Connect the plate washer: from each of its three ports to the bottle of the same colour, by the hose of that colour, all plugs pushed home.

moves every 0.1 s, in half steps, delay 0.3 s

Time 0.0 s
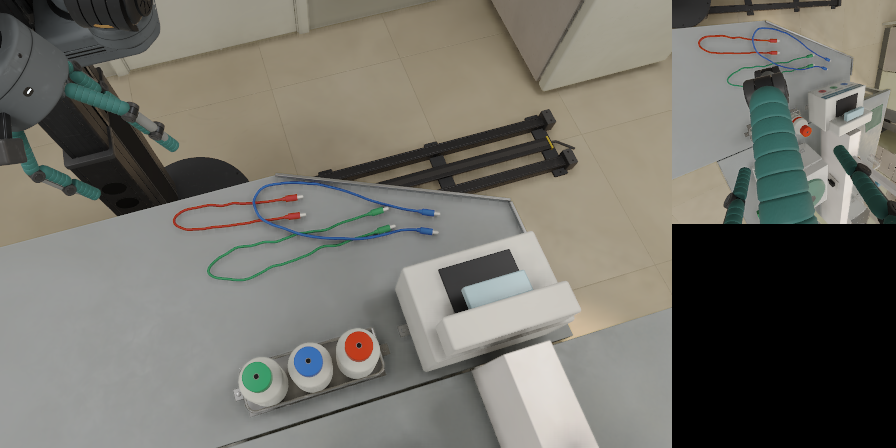C568 R429641333538593503559474576128e408573389

hold
R500494500
R500480500e500482500
R500464500e500464500
R500454500e500456500
R500452500e498458499
R500456500e500458500
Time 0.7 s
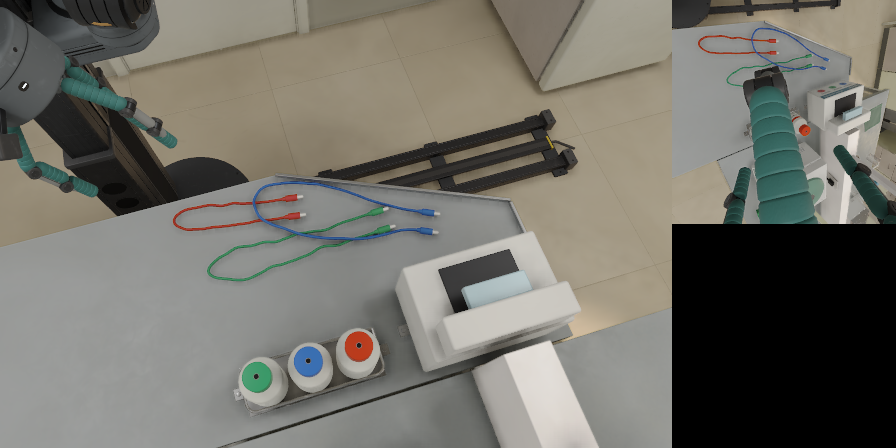C568 R429638333538593503559474576128e408572389

R500470500e501458498
R500488500e501474498
hold
hold
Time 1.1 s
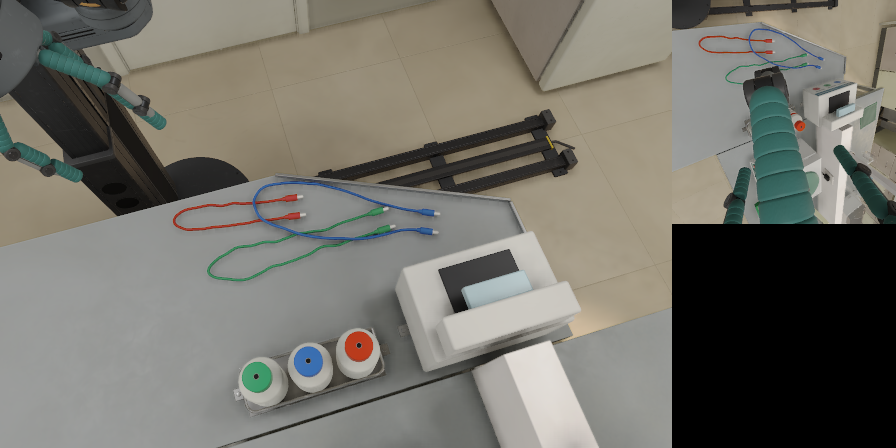C568 R429628333538593503559474576128e408562389

hold
hold
hold
hold
R502500501 B500500499
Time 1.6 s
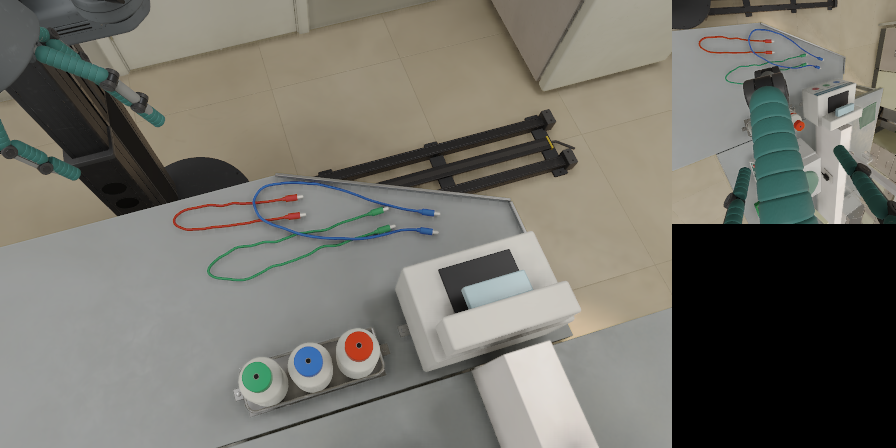C568 R429627333538593503559474576128e408559389

hold
R502498501500498500500 B501500498
R503498502 B501500497
R503500502 B501500496
R503502502500498500500 B501500496
R503500502 B502500495
R505500504500498500500 B502500494
R506500505500498500500 B502500494
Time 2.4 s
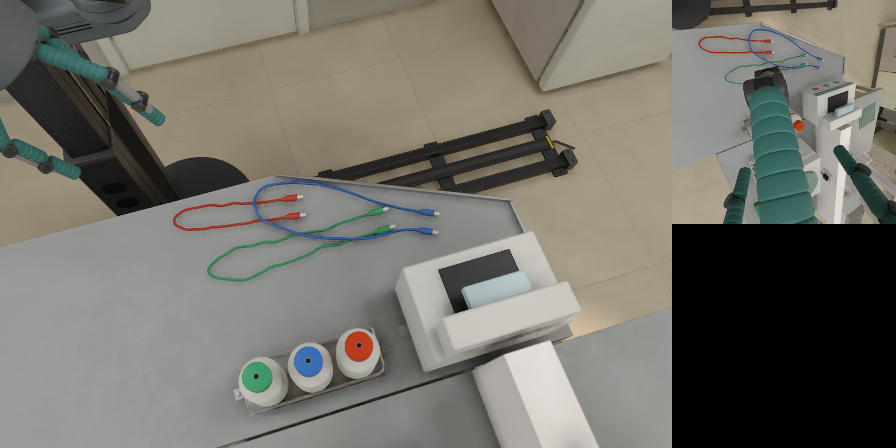C568 R429627333538593503559474576128e408559389

R506500505500496500500 B502500494
R504500505 B502500493
R504500505500498500500 B503500492
R506500505500496500500 B503500491
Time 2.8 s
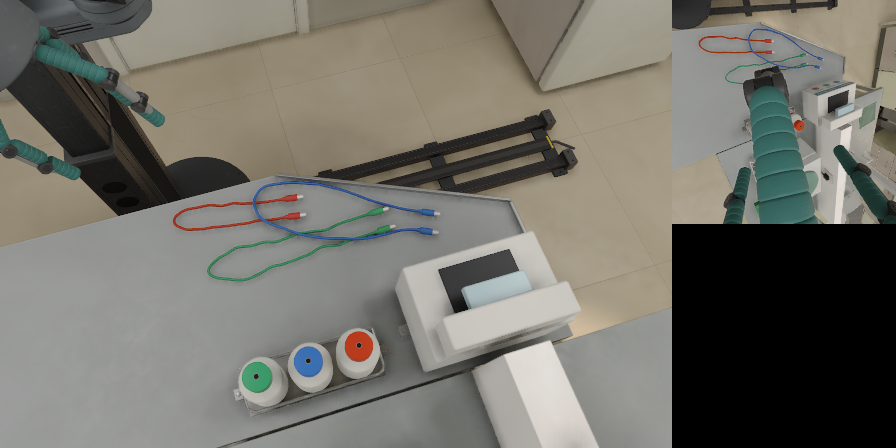C568 R429627333538593503559474576128e408559389

R508500506500496500500 B503500491
R508500506500496500500 B503500491
R506500505500496500500 B504500490
R508500506500496500500 B504501489
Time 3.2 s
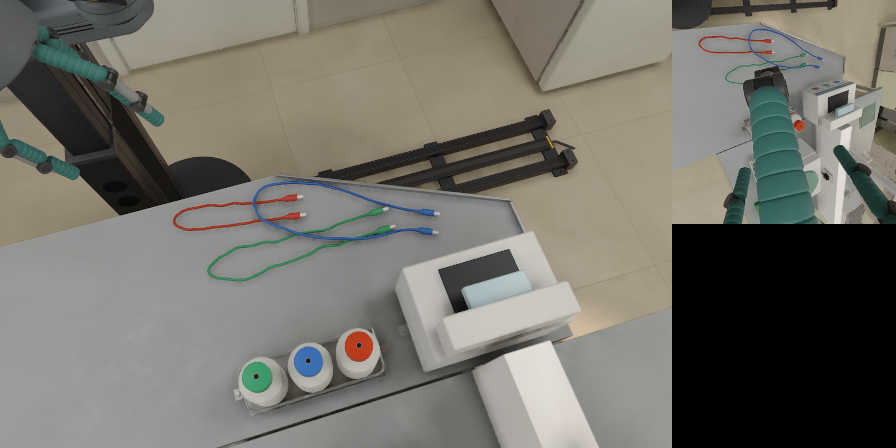C568 R429627333538593503559474576128e409559389

R510500507500496500500 B504501488
R508498509500494500500 B504500488
R508500506500494500500 B504500488
R509500504500494500500 B504500487
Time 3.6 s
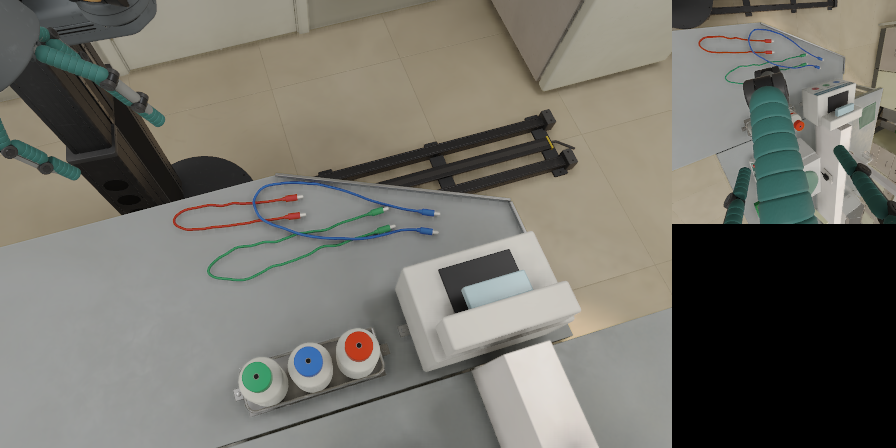C568 R429627333538593503559474576128e410559389

R510500507500494500500 B505500486
R510500510500496500500 B505501486
R510500510500494500500 B505501485
R510500510500494500500 B505501485
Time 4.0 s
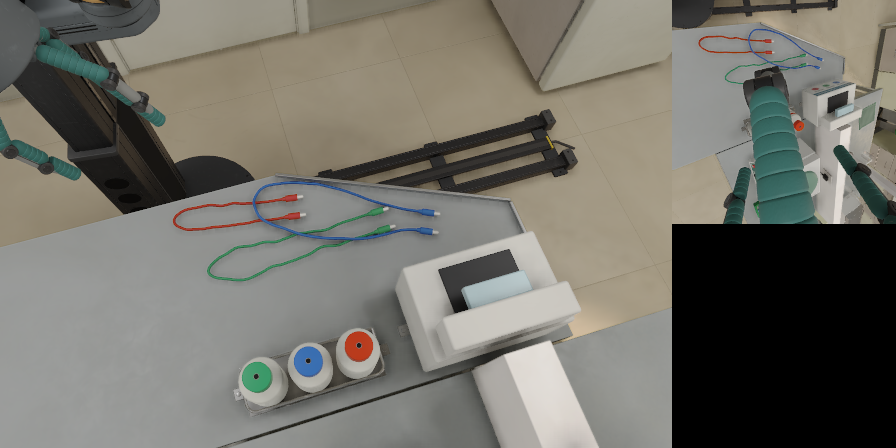C568 R429627333538593503559474577128e411559389

R511500506500494500500 B506501484
R512500507500494500500 B506501484
R514500508500494500500 B506501483
R512500511500492500500 B507501483
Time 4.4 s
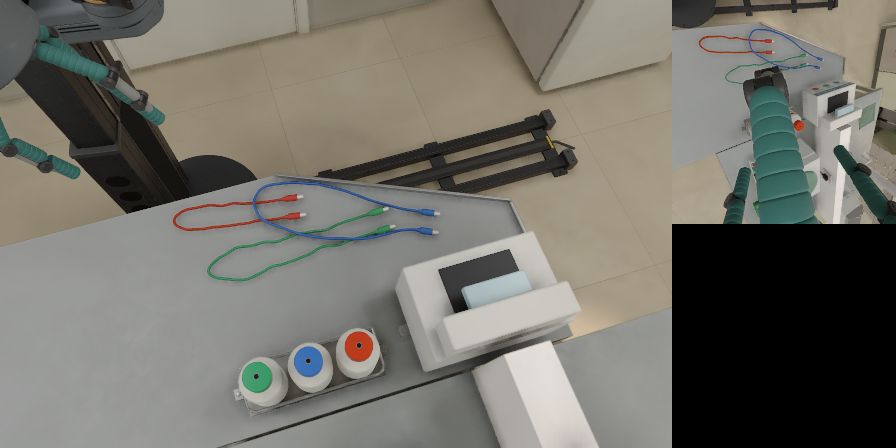C568 R429627333538593503559474577128e412558389

R511500508500492500500 B507501482
R512500507500492500500 B507501482
R514500508500492500500 B507502481
R513500510501492498500 B507502481
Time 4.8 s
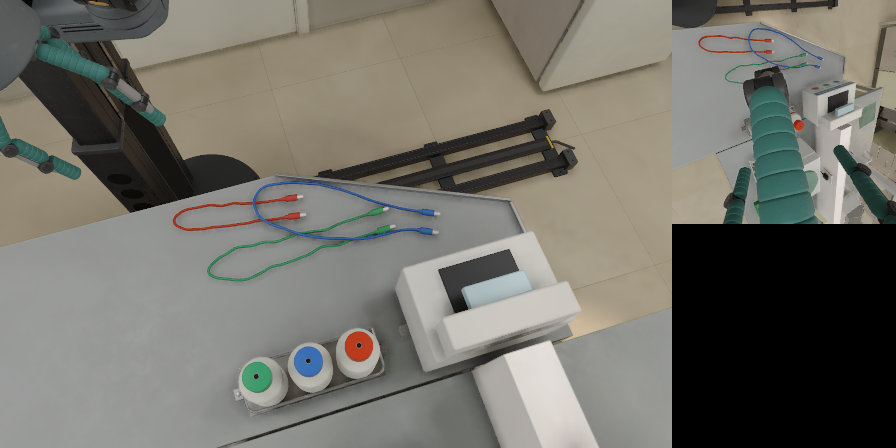C568 R429627333538593503559474577128e413558389

R513500510500492500500 B507502481
R512500507500492500500 B507502480
R514500508500492500500 B508502480
R514500508500492500500 B508502479
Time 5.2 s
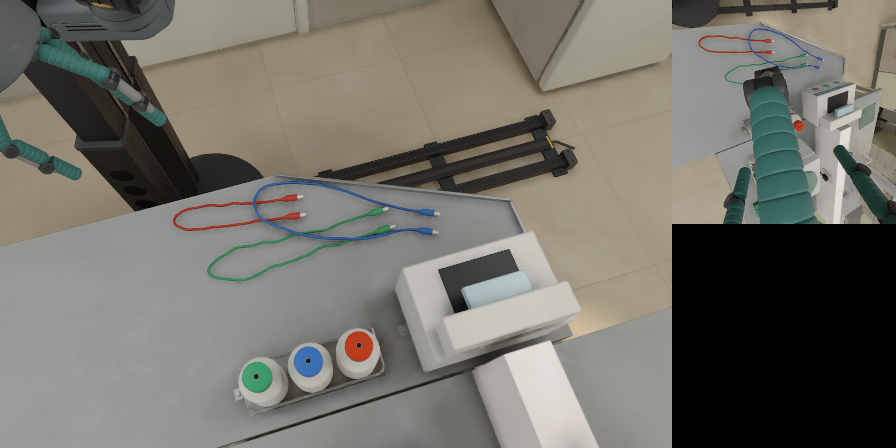C568 R430627333538593503558474577128e415558388

R514500508500492500500 B508503479
R514500508500492500500 B508503479
R513500510500492500500 B509503478
R515500507500492500500 B509503478
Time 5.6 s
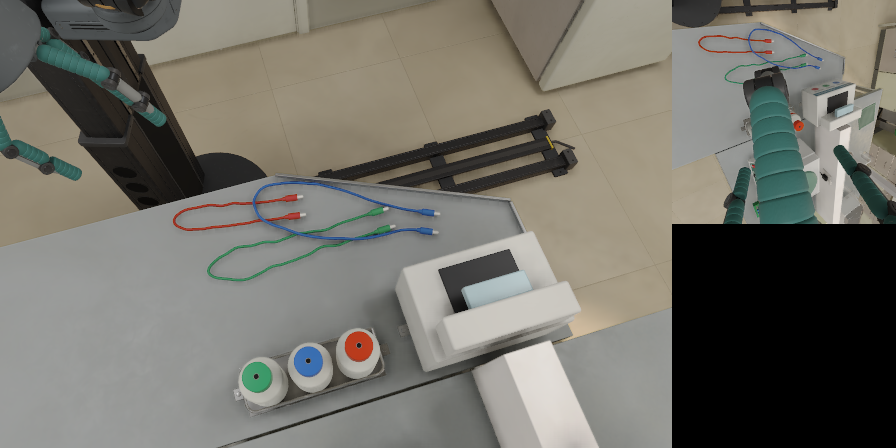C568 R430627333538593503558474577128e416558388

R515500507500490500500 B509503477
R515500507500490500500 B508504477
R512500507500492500500 B508504477
R514500508500492500500 B509504477
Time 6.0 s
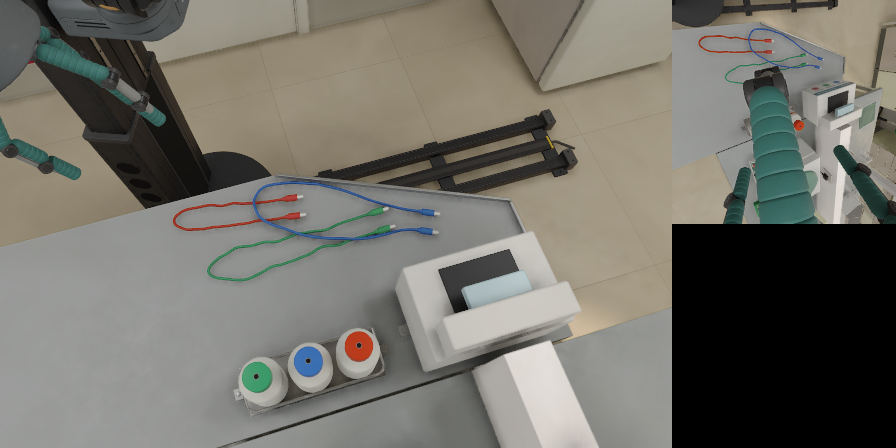C568 R430627333538593503559474576128e418558388

R516500505500490500500 B510505477
R516500505500490500500 B510505476
R516500505500490500500 B509505476
R515500507501490498500 B509505476
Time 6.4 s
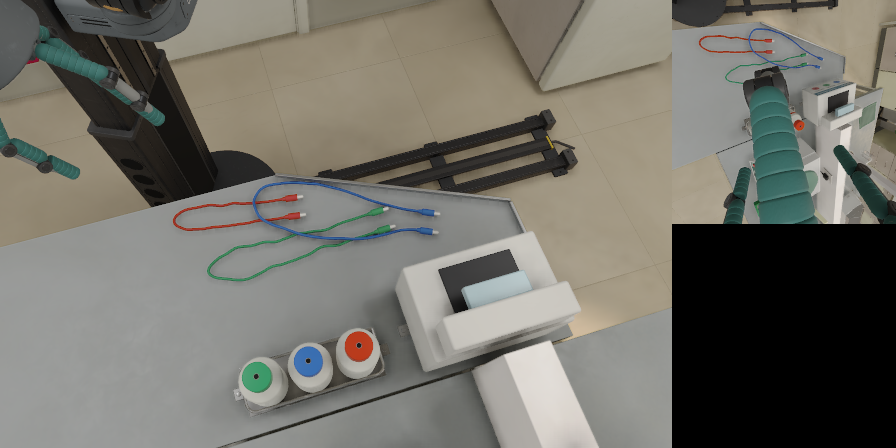C568 R429627333538593502559474576128e419558387

R514500505501490498500 B509505476
R516500502500490500500 B509505475
R518500503500490500500 B509505475
R516500505500490500500 B509506475
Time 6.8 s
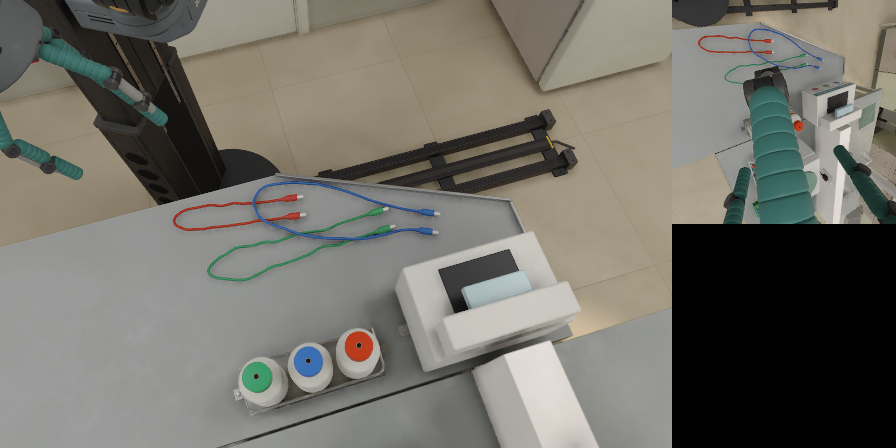C568 R430627333538593503558474577128e421558387

R515500504500490500500 B509507475
R515500504500490500500 B510507475
R518500503500490500500 B510506474
R520500500500490500500 B509507474
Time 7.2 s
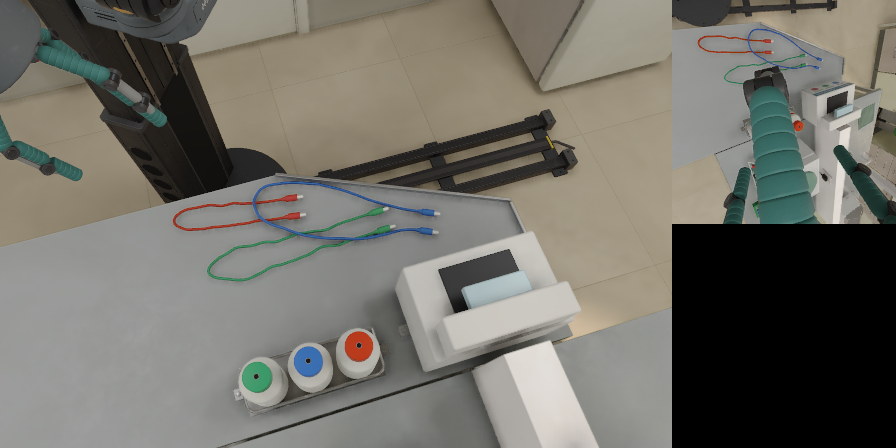C568 R430627333538592503558473577128e422558386

R518500499500490500500 B508507474
R515500504500490500500 B509507475
R516500502500490500500 B509508475
R518500499500490500500 B509508475
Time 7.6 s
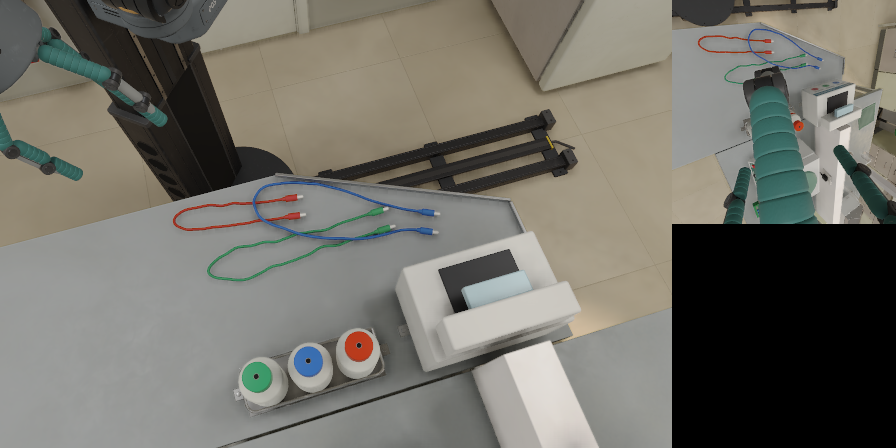C568 R430627333538593503558474577128e424558385

R518500499500490500500 B509508474
R517500498500490500500 B508508474
R516500499500490500500 B508508474
R517500501500490500500 B508508475
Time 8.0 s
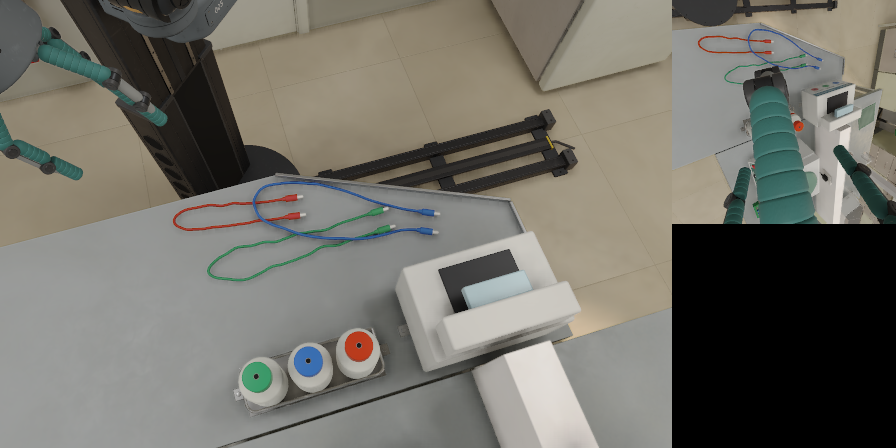C568 R430627333538593503558474577128e426559385

R520500497500490500500 B508508475
R520500497500490500500 B507508474
R518500496500490500500 B507509474
R517500498500490500500 B507509475
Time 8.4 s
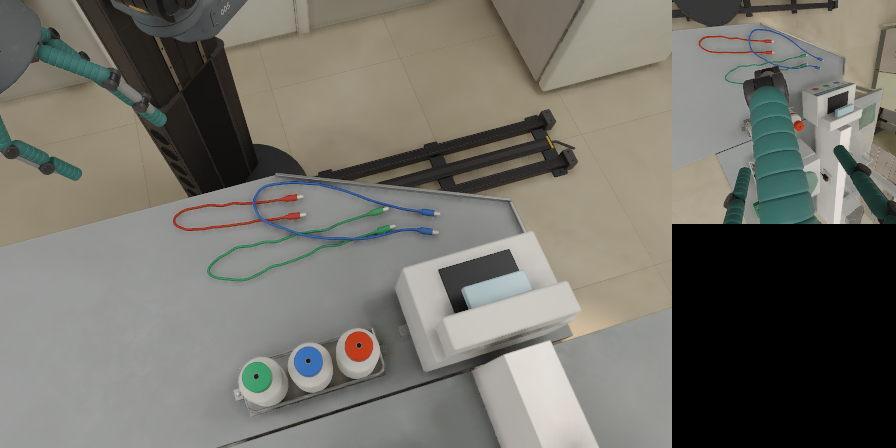C568 R430627333537593503559474577128e427559384

R518500496500490500500 B507509475
R521500496500490500500 B507509475
R519500495500490500500 B507509475
R518500496498490499500 B506509475
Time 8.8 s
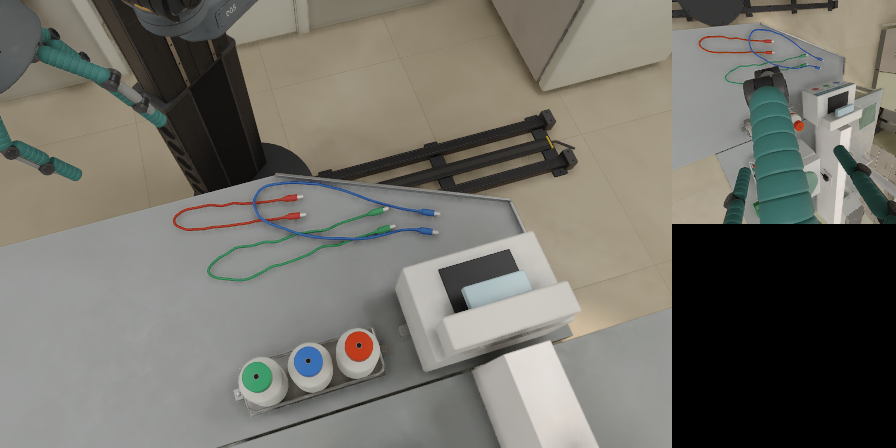C568 R430627333537593503559474577128e428559383

R518500496498490499500 B506509475
R518500496500490500500 B506509476
R520500493500490500500 B505509476
R520500493500490500500 B505509476
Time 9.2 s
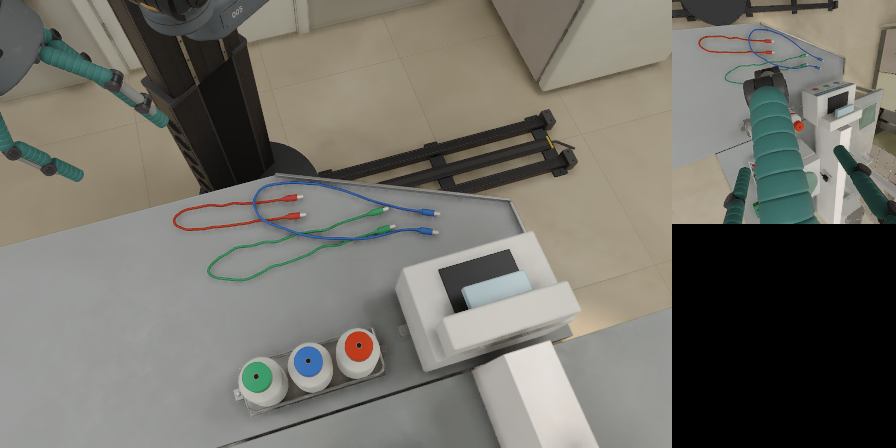C568 R430627333537593503559474577128e429559383

R516500495500490500500 B505509476
R516500495500492500500 B505509477
R519500495500492500500 B505508477
R520500493500490500500 B504508477
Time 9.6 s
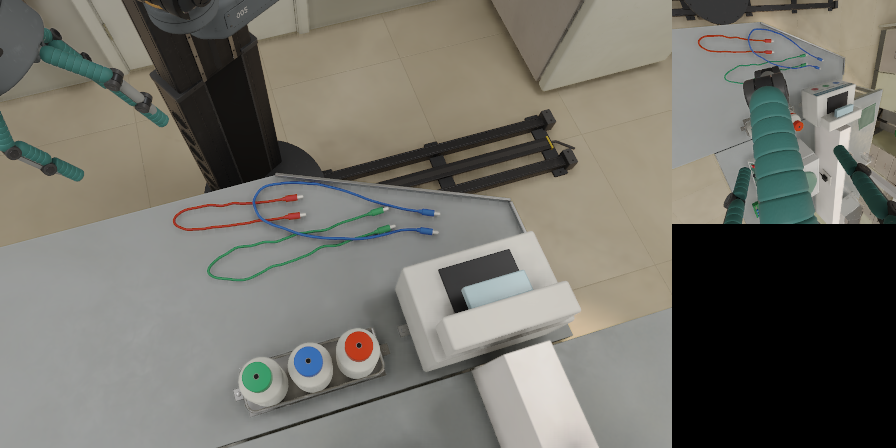C568 R430627333537593503558474577128e430560383

R519500492500490500500 B504509477
R518500493500492500500 B504509478
R520500493500492500500 B504509478
R520500493498492499500 B504508479
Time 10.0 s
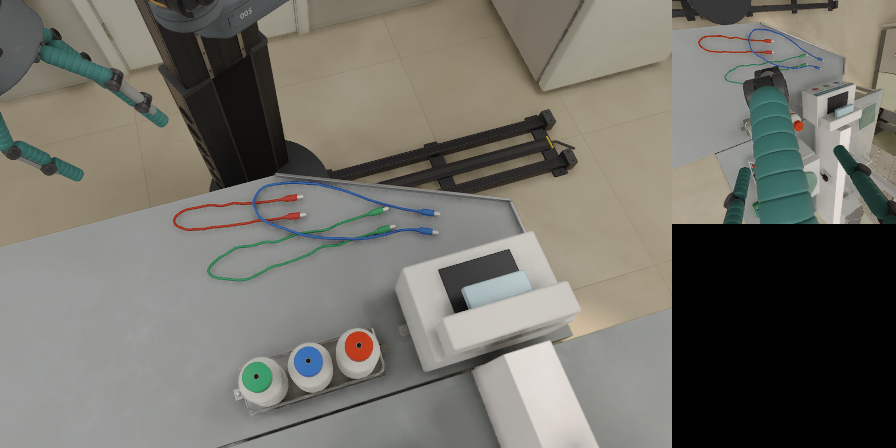C568 R430627333537593503558474577128e431560382

R519500492498492499500 B503508479
R517500491500492500500 B502508479
R515500494500492500500 B503508479
R518500493500492500500 B503507480
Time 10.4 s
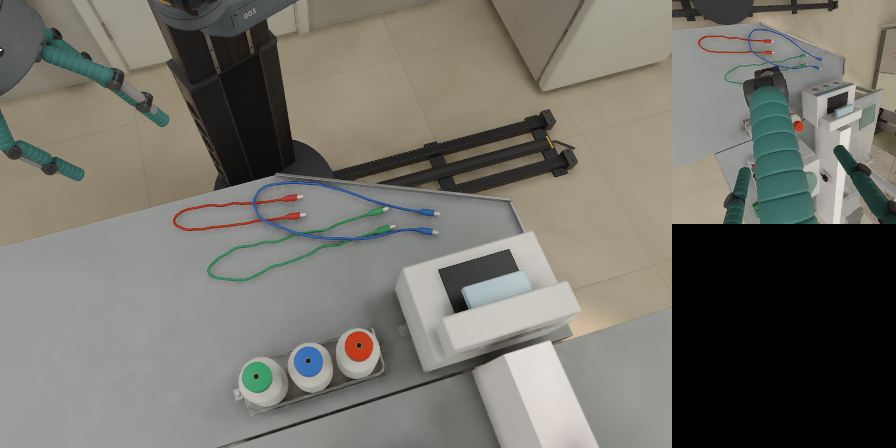C568 R431627333537593503558474577128e431560382

R520500490500492500500 B502507480
R519500492500492500500 B502507481
R516500495500492500500 B502507481
R518500493500492500500 B502507482
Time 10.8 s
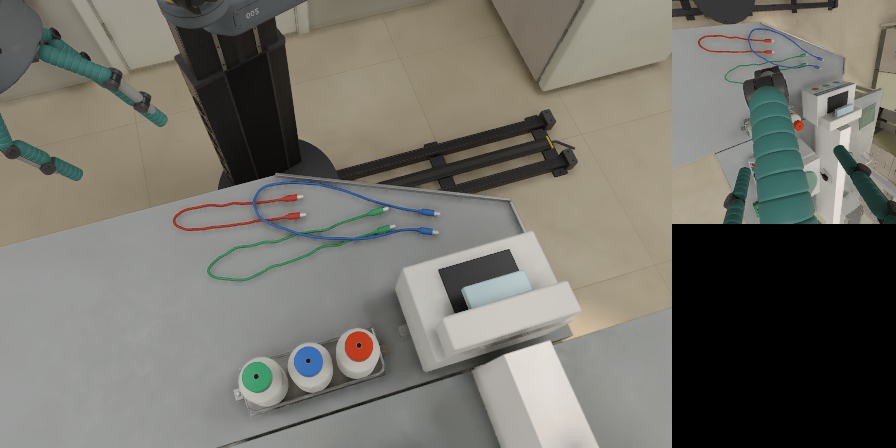C568 R430627333537593503559474577128e432561382

R517500491500492500500 B502507482
R517500491500494500500 B502507482
R516500492500494500500 B501506483
R516500495500494500500 B501506484
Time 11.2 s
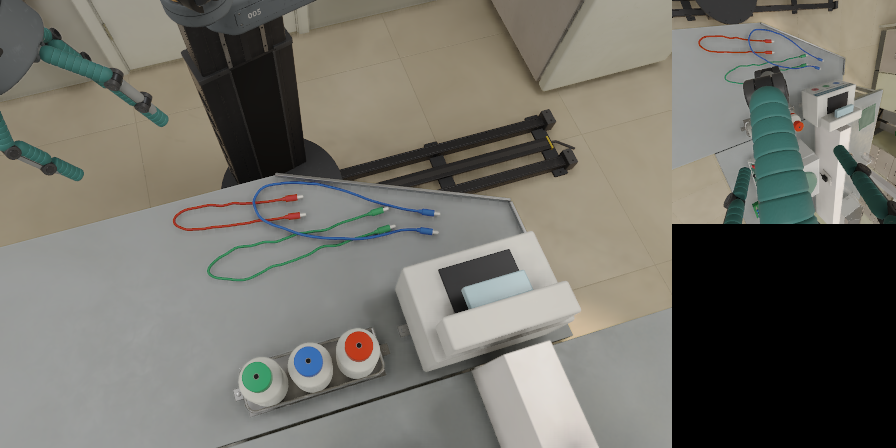C568 R430627333537593503558474577128e432561381

R515500494500494500500 B502506484
R516500492500494500500 B501506484
R517500491500494500500 B500505485
R515500494498494499500 B501505486
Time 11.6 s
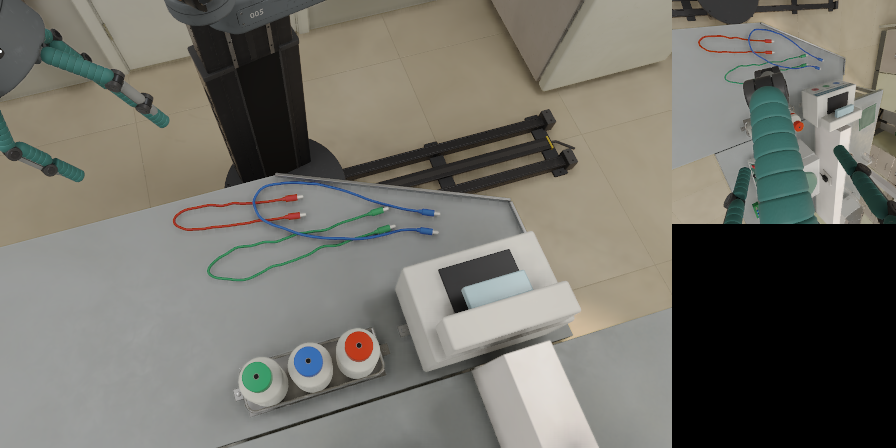C568 R430627333537593503558474577128e432562381

R512500494498494499500 B501505486
R513500493501494498500 B501505486
R515500494 B501504487
R513500493500496500500 B500504488
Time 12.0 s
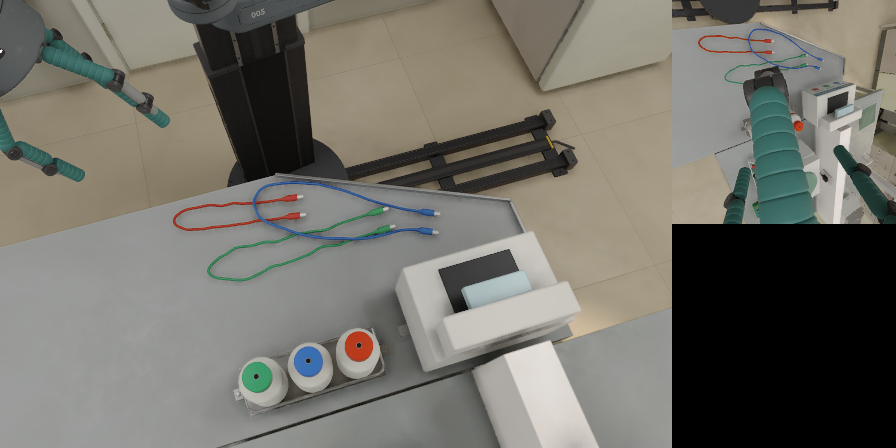C568 R431627333537593503558474577128e433562381

R512500494500494500500 B500504488
R511500496 B501504489
R512500494500496500500 B501504490
R512500494500496500500 B500504490
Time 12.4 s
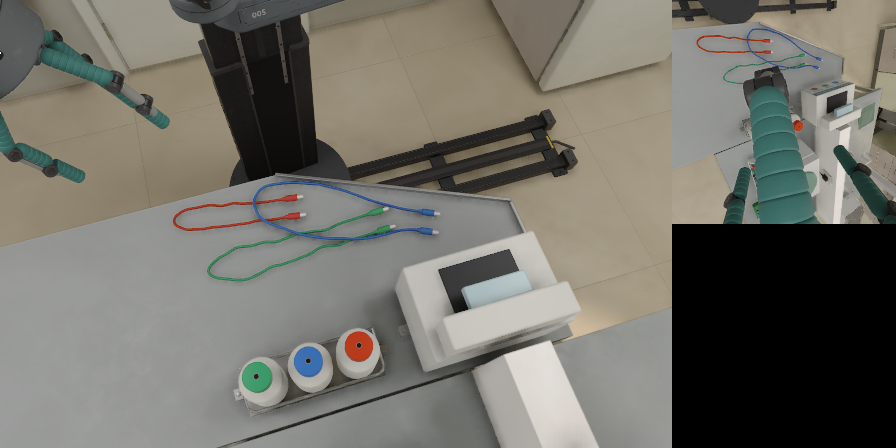C568 R431627332538593504558473577128e432562381

R511500496500496500500 B500503490
R508500499500496500500 B500503491
R506500495 B500503492
R506500495500498500500 B500503492
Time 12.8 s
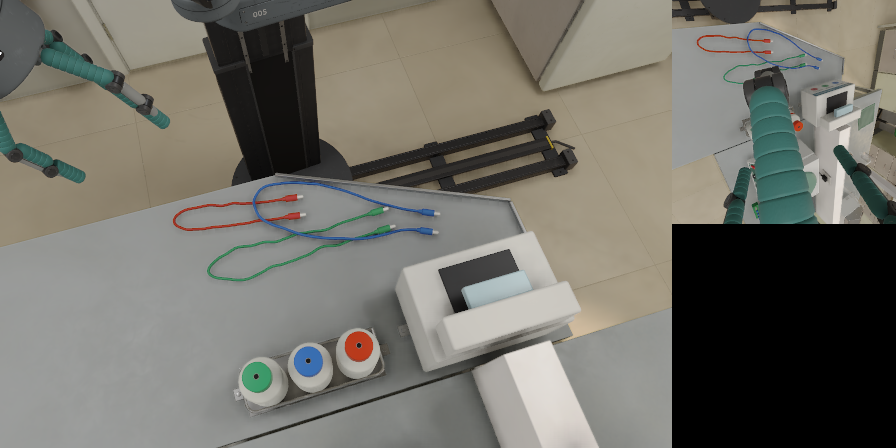C568 R431627332538593504558473577128e433563381

R509500494500496500500 B500502493
R507500498 B501502494
R505500496 B500502494
R505500496500498500500 B499502495
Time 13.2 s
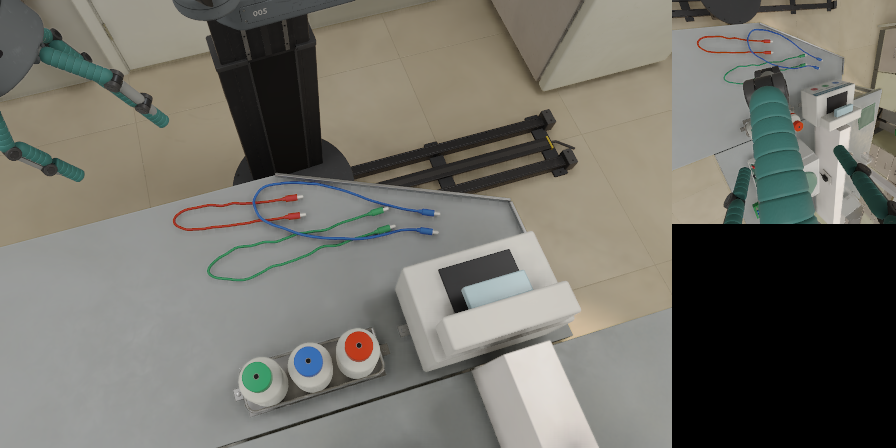C568 R431627333538593504559473576128e432563381

R504500501 B500501496
R504500498 B501501496
R504500495500498500500 B500501497
B500501497
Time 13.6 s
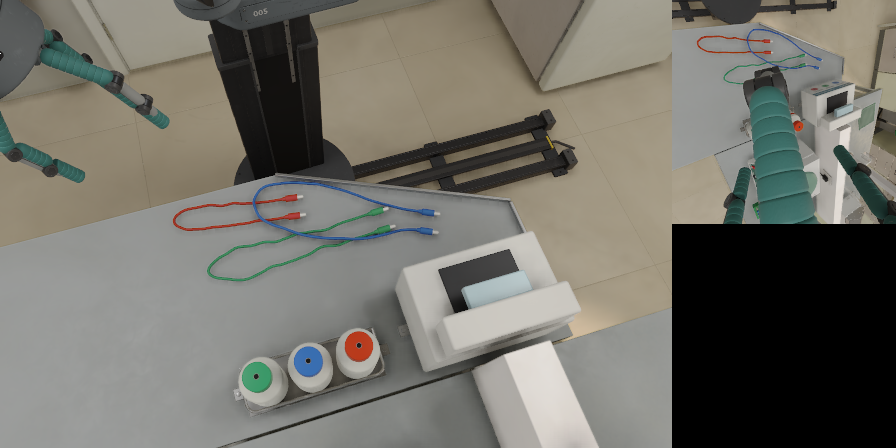C568 R431627333538593504558473577128e433563380

R502500501
hold
R503500500 B499500499
hold
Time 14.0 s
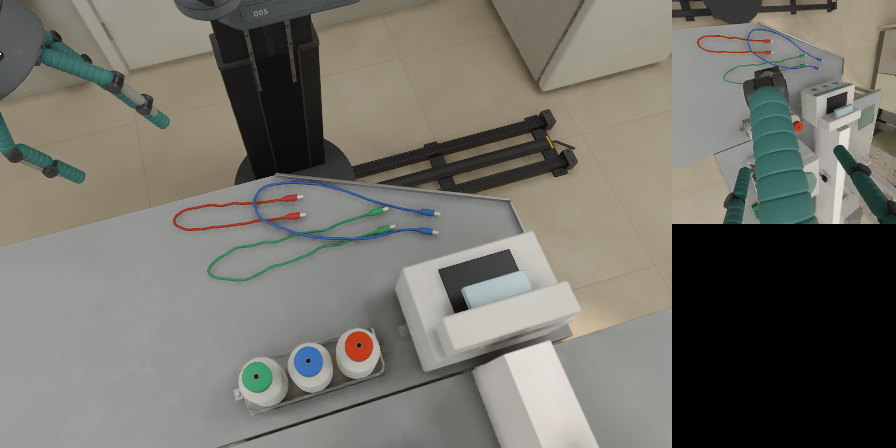C568 R431627332538593504558473577128e432563380

hold
hold
hold
R500502500
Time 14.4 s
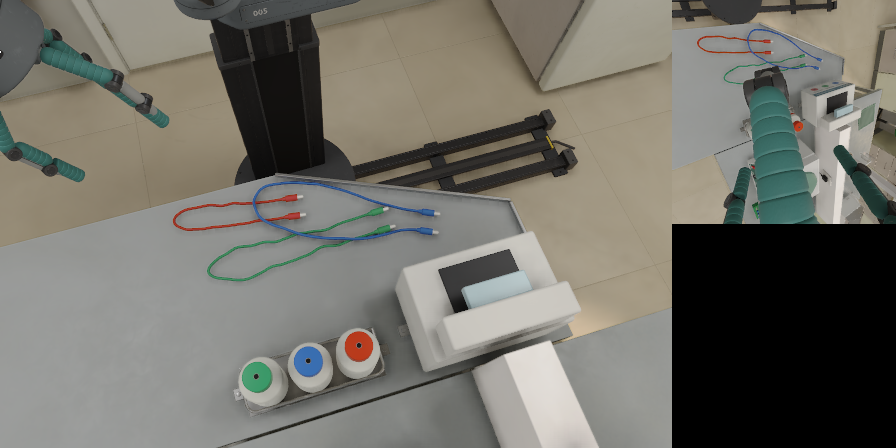C568 R431627333538593504558473577128e432563381

R495508504500496503500
R490520507504490508500
R483532509506484512500
R476544512507478518500
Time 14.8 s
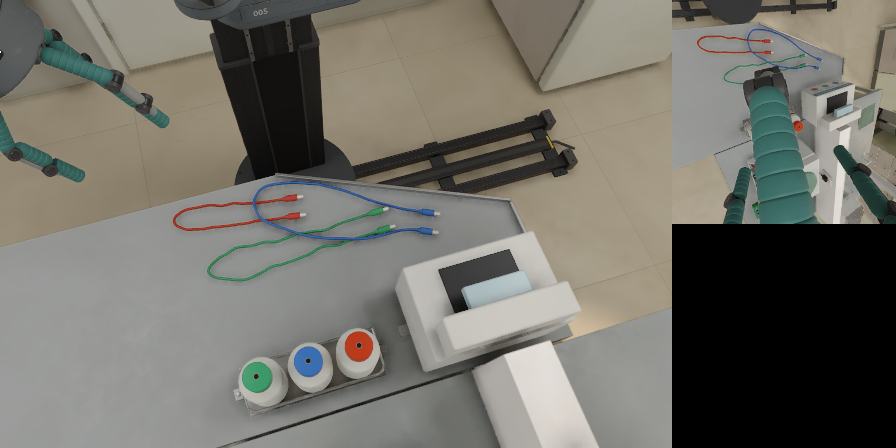C568 R431627333538593504558473577128e432563381

R467554517510470523500
R460560520512462527500
R451562518511452531500
R445564513513442533500e516506482
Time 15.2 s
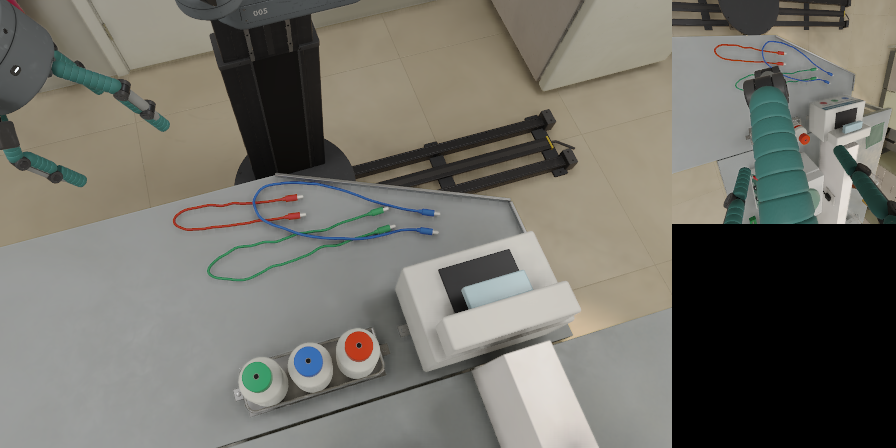C568 R427634335529595511551475582128e434564378

R441560505515434534500
R438558493515424534500
R445554473515412534500
R460552454515400529500
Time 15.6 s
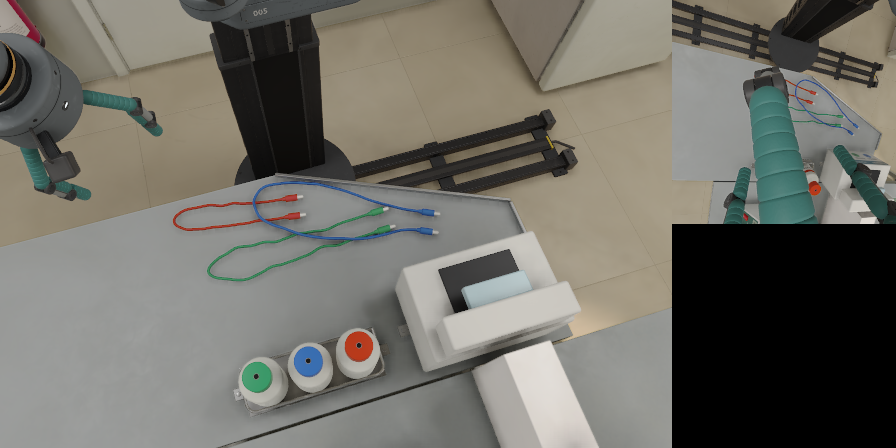C568 R417647339501597526525475593128e437565374

R477552435518392526500
R498556420517390521500
R520564415516390515500
R539572419515396507500
